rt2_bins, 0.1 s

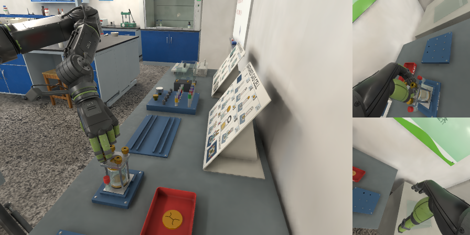R 502 -148 423, 0 0 -100, 100 0 0, 96, tips 15 -12 123, 21 106 124, 4 106 125, -13 107 122, -28 104 102. L 443 234 135, 12 6 -99, -86 50 -8, 11, tips 15 -34 124, 24 -60 125, 6 -59 125, -10 -43 56, -22 -41 51. Base. Camera 787 -55 467, -38 79 -48, 90 44 1

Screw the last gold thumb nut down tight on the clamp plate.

0 128 128 128 128 128 128 0 128 128 128 128 128 128 128 128 128 128 128 128 128 128 128 128 128 128 127 128 110 255 128 128 128 128 128 128 128 128 128 128 128 128 128 128 128 128 128 128
